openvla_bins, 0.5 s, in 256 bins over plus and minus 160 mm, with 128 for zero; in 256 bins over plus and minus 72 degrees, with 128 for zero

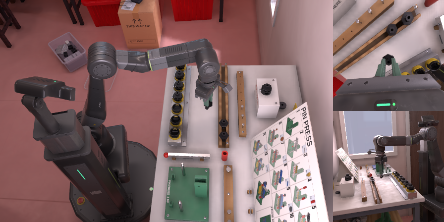R 167 -40 1287, 11 56 82, -56 72 -41, 16. Base. Camera 1155, -11 -56 -82

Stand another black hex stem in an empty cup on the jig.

60 119 125 135 167 185 0 128 128 128
